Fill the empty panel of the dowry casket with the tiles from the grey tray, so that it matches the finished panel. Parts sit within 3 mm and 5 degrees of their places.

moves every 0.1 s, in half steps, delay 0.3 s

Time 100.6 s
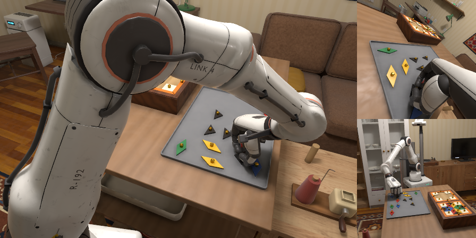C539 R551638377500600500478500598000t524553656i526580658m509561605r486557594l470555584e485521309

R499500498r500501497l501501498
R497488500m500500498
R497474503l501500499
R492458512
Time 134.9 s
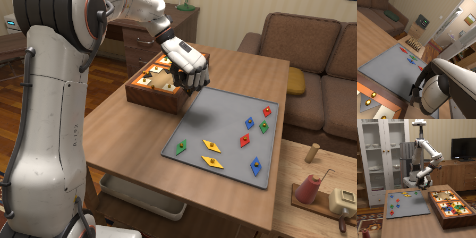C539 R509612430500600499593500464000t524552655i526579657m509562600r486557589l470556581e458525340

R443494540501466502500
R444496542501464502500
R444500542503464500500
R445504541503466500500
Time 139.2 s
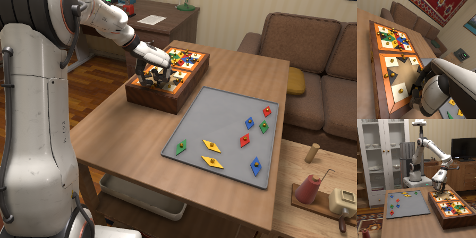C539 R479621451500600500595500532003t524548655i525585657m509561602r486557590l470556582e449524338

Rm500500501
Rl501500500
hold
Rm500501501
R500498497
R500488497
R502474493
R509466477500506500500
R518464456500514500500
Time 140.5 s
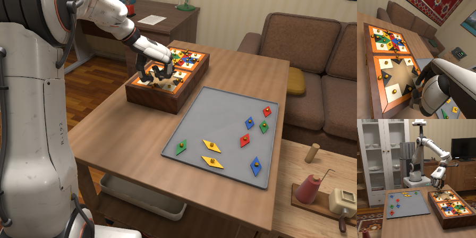C539 R481614447500600500596500528005t524548655i525586657m509562606r486557593l470556584e449521334

R535530405497530500500
R537536407497530500500
R535538408497530500500
R534538409499530498500
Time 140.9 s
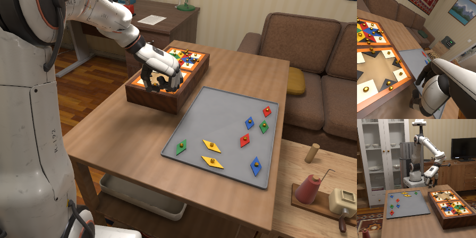C539 R489616427500600501600500507005t524548655i525586657m509562606r486557593l470556584e450517323

R532540408499530498500
R533542412497528500500
R528540422497526500500
R524534435497524500500
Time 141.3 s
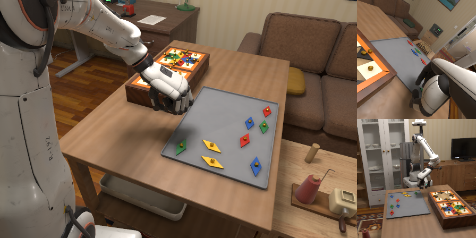C539 R496623408500600501599501485005t524548655i525586657m509562606r486557593l470556584e452514316

R519528451497520500500
R511524467497512500500
R506516482499506498500
R504510492499504498500
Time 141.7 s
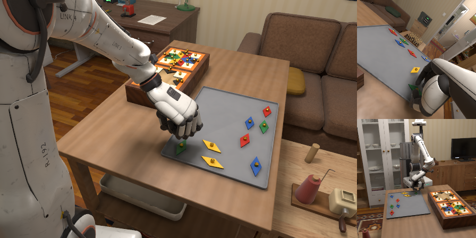C539 R503631391499600501594501466005t524548655i525586657m509562606r486557593l470556584e453513312

hold
hold
R500502500
hold
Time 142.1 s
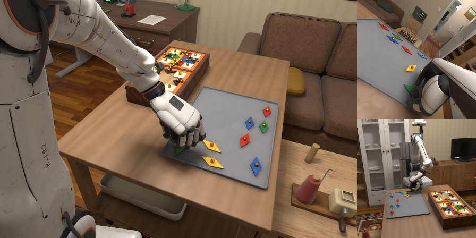C539 R505635386500600500592500460005t524548655i525586657m509562606r486557593l470556584e453514312

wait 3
R500508500
R500514500
R500516500
R502516499t500503499i500496499
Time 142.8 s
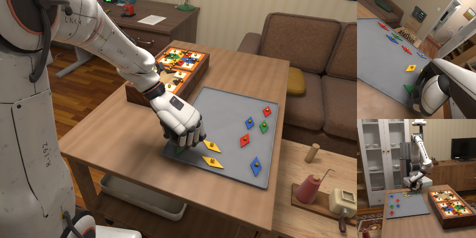C539 R505635386500600500591500460005t524548655i525586657m509562606r486557593l470556584e453514313

R500512497t500505500i500494500
R499508498t500505500
R500504500i501495500
Rt500503500i501494500
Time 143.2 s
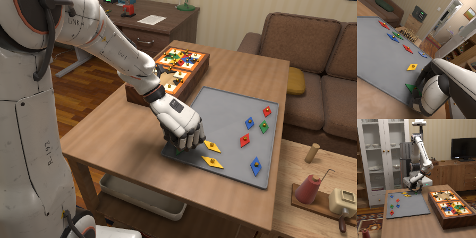C539 R505638387500600500591500460004t524548655i525585657m509562606r486557593l470556584e454514314

Rt500498499i500497499
Rt500500499m500500498r500500499l500500499
Ri500499498m500500497r500500497l500500498
Rt500503499i500498499m500500496l500500497
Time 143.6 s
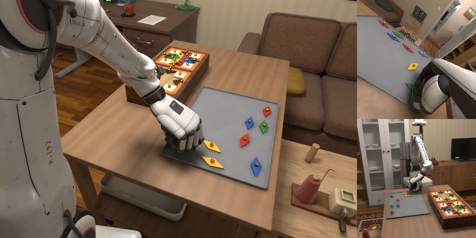C539 R505638387500600500591500460000t524553655i526579658m509562606r486557593l470556584e454514315

Rm500500497r500501497
Rm500500498l500500498
hold
R500504500
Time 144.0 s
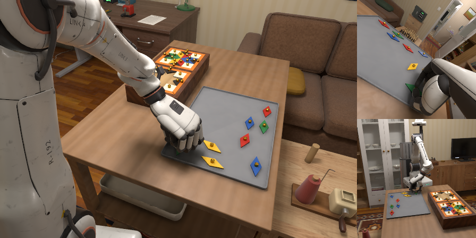C539 R505638387500600500591500460000t524551655i526578657m509562602r486557591l470556582e454514315

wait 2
R499492498
R498476501
R498456507
R496444514500498500500
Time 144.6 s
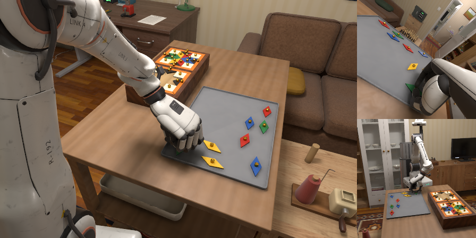C539 R505639387500600500591500460000t524552655i526578657m509562601r486558589l469556580e454514315

R490438535500492500500
R485440557498484501500
R481450574498476501500
R479460580500468500500
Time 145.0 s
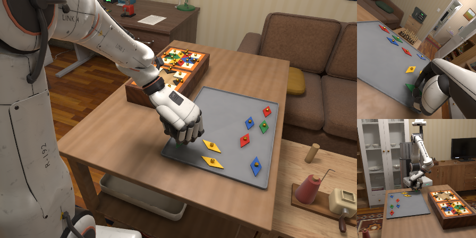C539 R504630388500600500592500460000t524552655i526578657m509562601r486558589l469556580e453513311

R477472585500464500500
R475476589501462502500
R475482589503462500500
R475486589503464500500
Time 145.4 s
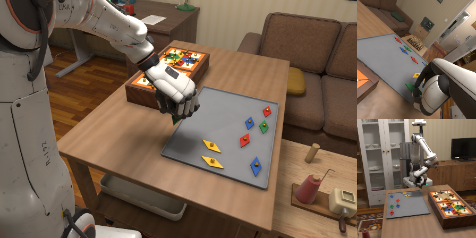C539 R500618403500600499597500476000t524552655i526578657m509562601r486558589l469556580e452514313

R474490590503464500500
R475492591504464502500
R475494591504464502500
R475496591503462500500
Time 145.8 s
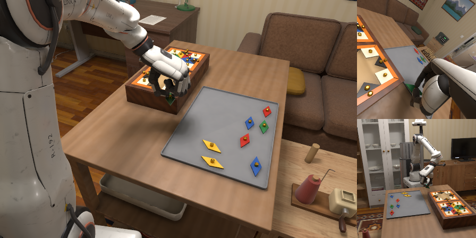C539 R494613422500600498600500504000t524552655i526578657m509562601r486558589l469556580e451516320

R474500590503462500500
R475500591504464502500
R475504591504464502500
R475506589504464502500
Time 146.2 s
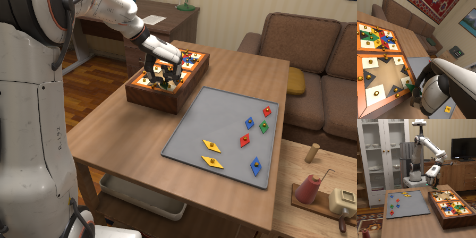C539 R488611442500600498595500531000t524552655i526578657m509562601r486558589l469556580e451519330

R477508579504466502500
R483510564506470500500
R489514546506478500500
R493516529504484502500
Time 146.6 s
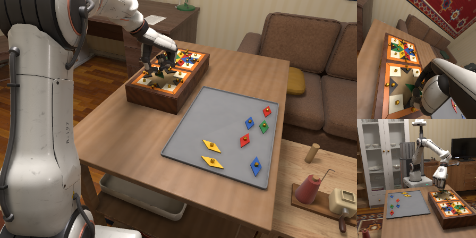C539 R482611462500600498583501555000t524552655i526578657m509562601r486558589l469556580e452525340

R499516514
R501510504503496500500
hold
hold
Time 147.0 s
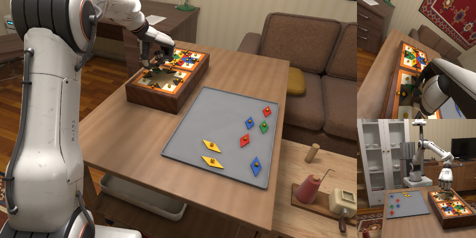C539 R479614473500600499572501569000t524552655i526578657m509562601r486558589l469556580e452530346

hold
hold
hold
hold
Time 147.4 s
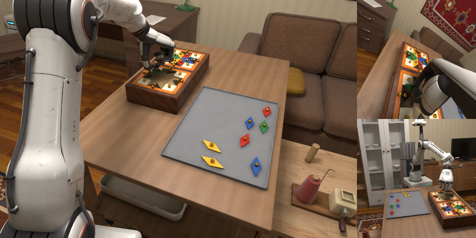C539 R479615474500600500571500571000t524552655i526578657m509562601r486558589l469556580e452530347

R502508496501504502500
R502514496501506504500
R502520496
R500518497
R500516497
R500512497
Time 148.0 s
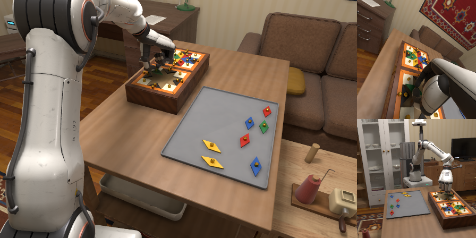C539 R479616474499600500573501569000t524552655i526578657m509562601r486558589l469556580e452530347

R499508498
R498504501
R497502503
R497502503t501502499i500499499m500500499
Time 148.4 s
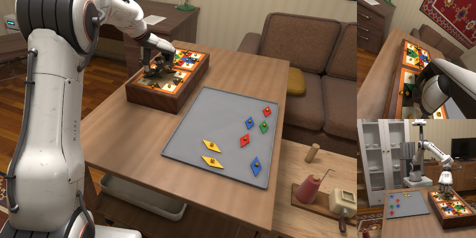C539 R479620474498600500573501569000t524552655i526578657m509562601r486558589l469556580e453530348

Rt500501500i500499500
Rt500499500i500501500m500500501
Rt500498500i500502500m500500501
Rt500497500i500503500
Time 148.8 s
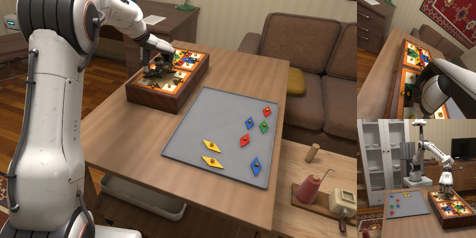C539 R478620475498600500573501569000t524552655i526578657m509562600r486558589l469556580e452531348

Rt500495500i499507500m500500501r500500502l500500501
Rt500498500i499505500m500500503r500500503l500500502
Rl500500502
Rm499500503r500499502l501500502
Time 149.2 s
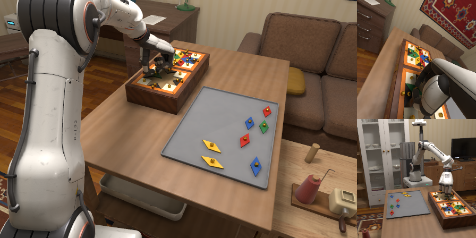C539 R478620475498600500573501569001t524549655i526581657m509562601r486558589l469556580e452531348

Rr500499502l501500502
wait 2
R500488497
R502474493
R509458479500498500500
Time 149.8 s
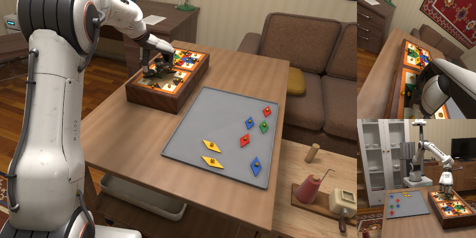C539 R478620475498600500573501569005t524548655i525585657m509562605r486557593l470556584e452531348

R518454462500496500500
R530464436500494500500
R538482418500492500500
R544498406500492500500
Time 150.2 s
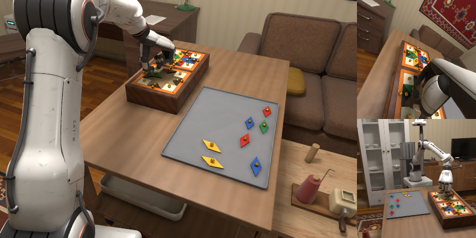C539 R479615473498600500572501569005t524548655i525586657m509562605r486557594l470556584e453529346

R544506406500492500500
R542514407498492501500
R544518406497492500500
R542520407497492500500
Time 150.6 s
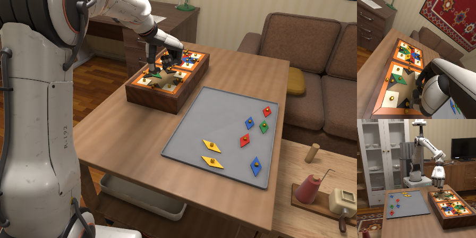C539 R487610457499600501568500573005t524548655i525586657m509562605r486557594l470556584e454520330

R544520406499492498500i501500500
R542522407500492500500
R541524408498492501500
R542526410497492500500i499500500
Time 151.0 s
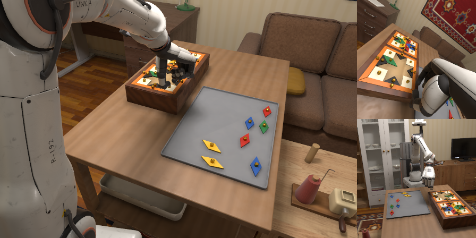C539 R497614437499600500563500577005t524548655i525586657m509562605r486557594l470556584e455514315

R542526410499492498500
R542528407499492498500
R542528407497492500500
R540530411497492500500
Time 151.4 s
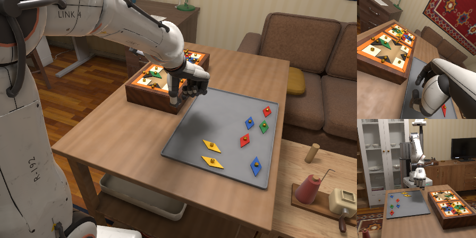C539 R506619417499600501558500581005t524548655i526586657m508562605r486557594l470556584e453512302

R540530414499492498500
R539532413497492500500
R540532414497492500500
R537532422497492500500
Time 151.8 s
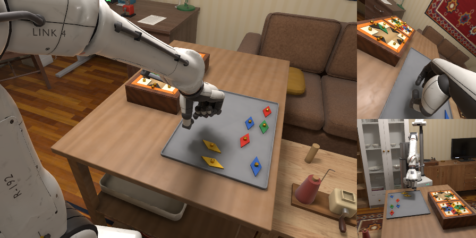C539 R515624398499600501553500585005t524548655i525586657m508562605r486557594l470556584e450511294

R532528432499492498500
R523524449499494498500
R516522463497496500500
R509518479
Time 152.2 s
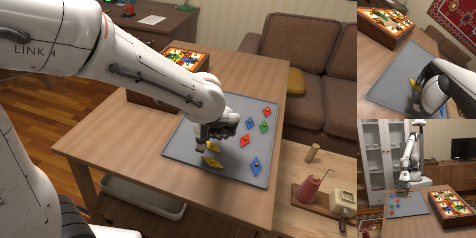C539 R524631380499600501548500588005t524548655i525586657m508562605r486557594l470556584e448511292

R504512489
R502506496
hold
hold
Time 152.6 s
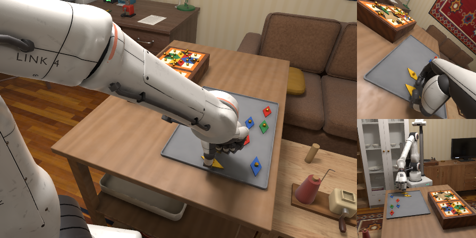C539 R528635372500600500545500589005t524548655i525586657m508562605r486557594l470556584e449511293

hold
R498508501
R498514501i500500499
R500518500
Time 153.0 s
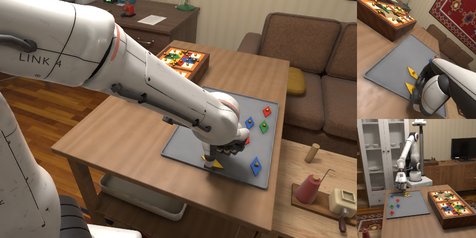C539 R528635371500600500545500589005t524548655i525586657m508562605r486557594l470556584e449511293

R500516500t500503500i501496500
R500512500t500505500i501495500
R500508500i501495500
R500506500t500504500i500495500
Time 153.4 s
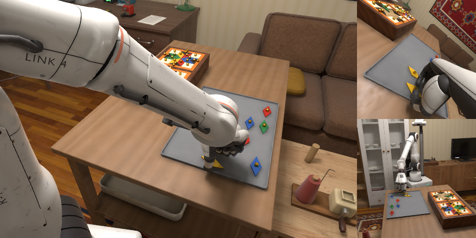C539 R528637371500600499545501589005t524548655i525586656m508562605r486557594l470556584e451511294

Rt500503500i500495500
Rt500498500i500495500
Rt501500499i500498499m500500499r499500499l500500499
R499504498i500499498m500500497r499500497l500500498
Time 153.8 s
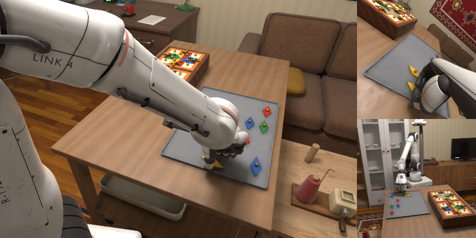C539 R528639371500600500545501589000t524553655i527580657m508562605r486557594l470556584e452511295

Rm500500496r500501496l500500497
R500500500
R500492500
R498480501
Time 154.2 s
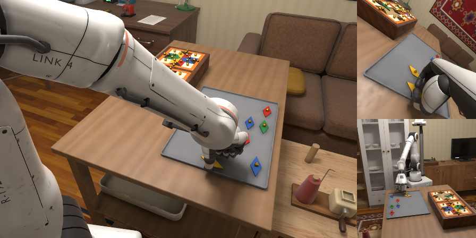C539 R528639371500600500545500589000t524551655i526579657m509562603r486557592l469556583e452511295

R497462505502498499500
R495448512
R485442528500492500500
R475442547498484501500
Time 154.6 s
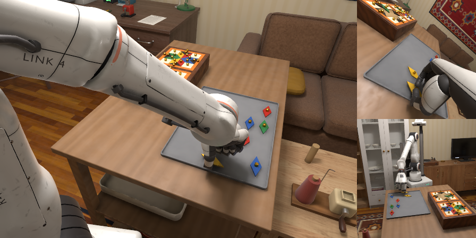C539 R528635372500600500545500589000t525551655i526579656m509562601r486558590l469556581e450511293

R468452561498476501500
R464462566501468502500
R461472572501464502500
R461476575501464502500t500502499i500499500m500500499r500500499l501501499
